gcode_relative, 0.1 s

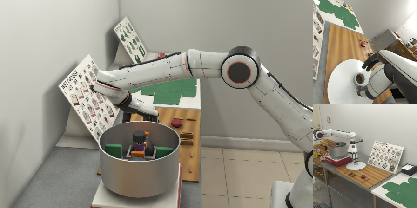R 679 -125 868, -1 0 -100, -49 -87 0, 69, tips 21 21 176, 34 112 178, 9 112 178, -14 57 94, -31 56 85. Base. Camera 264 991 1541, 27 -87 -41, -95 -30 1

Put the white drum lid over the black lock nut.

G91 G1 X0.0 Y0.0 Z0.0 A0.0 B0.0 C0.0 S69.1
